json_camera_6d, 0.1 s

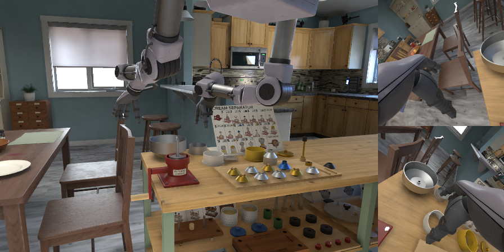R 63 -12 1243, 0 98 18, -26 -17 95, 71, tips 15 -12 123, 26 105 125, 5 43 74, -11 40 66, -27 38 59. L -259 -28 1164, -1 98 19, 70 14 -70, 96, tips 15 12 123, 26 -105 124, 5 -106 125, -16 -106 122, -40 -102 103. Base. Camera 1241, 0 -98 -19
{"right": {"position": [0.063, -0.012, 1.243], "rotation": [-0.966, 0.046, -0.255, -0.259, -0.173, 0.950], "gripper": 0.071, "thumb": [0.015, -0.012, 0.123], "index": [0.026, 0.105, 0.125], "middle": [0.005, 0.043, 0.074], "ring": [-0.011, 0.040, 0.066], "little": [-0.027, 0.038, 0.059]}, "left": {"position": [-0.259, -0.028, 1.164], "rotation": [0.711, -0.128, 0.692, 0.703, 0.138, -0.697], "gripper": 0.096, "thumb": [0.015, 0.012, 0.123], "index": [0.026, -0.105, 0.124], "middle": [0.005, -0.106, 0.125], "ring": [-0.016, -0.106, 0.122], "little": [-0.040, -0.102, 0.103]}, "base": [0.000, 0.000, 0.000]}

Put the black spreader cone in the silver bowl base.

{"right": {"position": [0.063, -0.011, 1.243], "rotation": [-0.966, 0.049, -0.253, -0.258, -0.173, 0.950], "gripper": 0.071, "thumb": [0.015, -0.012, 0.123], "index": [0.026, 0.104, 0.125], "middle": [0.005, 0.043, 0.074], "ring": [-0.011, 0.040, 0.065], "little": [-0.027, 0.038, 0.059]}, "left": {"position": [-0.258, -0.028, 1.164], "rotation": [0.711, -0.130, 0.691, 0.703, 0.138, -0.697], "gripper": 0.096, "thumb": [0.015, 0.012, 0.123], "index": [0.026, -0.105, 0.124], "middle": [0.005, -0.106, 0.125], "ring": [-0.016, -0.106, 0.122], "little": [-0.040, -0.102, 0.103]}, "base": [0.032, -0.022, -0.104]}
